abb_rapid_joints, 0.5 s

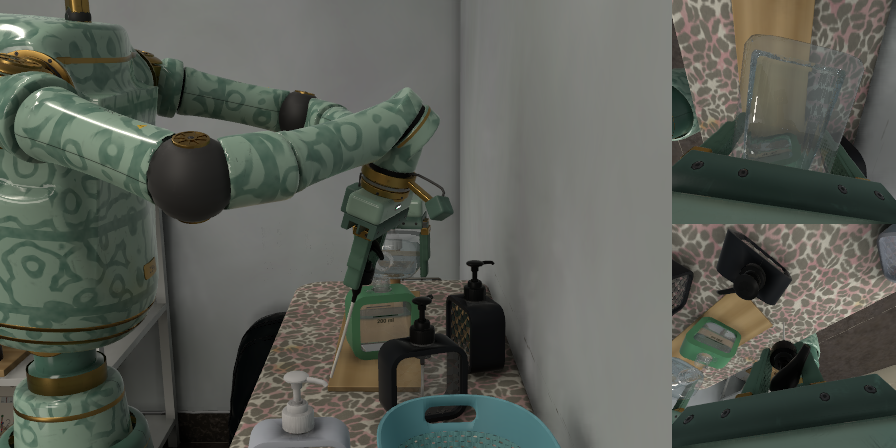R joints 81 35 -70 84 139 -130 -63, 495 -184 952, -28 13 -95, -37 -93 -2, 33. L joints 83 22 -86 81 108 -105 -9, 534 105 879, 1 3 -100, 98 -20 1, 95. Torso joints 313. Base. Camera 553 -1241 1260, -8 97 -22, 100 8 -3
T_ROB_R: MoveAbsJ [80.6,34.6,-70.5,83.9,138.8,-129.6,-62.8], vmax, fine, tool0;
T_ROB_R: g_MoveTo 32.9;
T_ROB_L: MoveAbsJ [82.7,21.9,-86.2,81.3,107.8,-105.1,-8.9], vmax, fine, tool0;
T_ROB_L: g_MoveTo 95.3;
Set_torso [313.5];
Set_base [0.0,0.0,0.0];

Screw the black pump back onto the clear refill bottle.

T_ROB_R: g_MoveTo 23.8;
T_ROB_L: MoveAbsJ [82.8,21.9,-86.3,81.4,107.9,-105.3,-8.7], vmax, fine, tool0;
T_ROB_L: g_MoveTo 83.9;
Set_base [0.1,0.1,0.0];
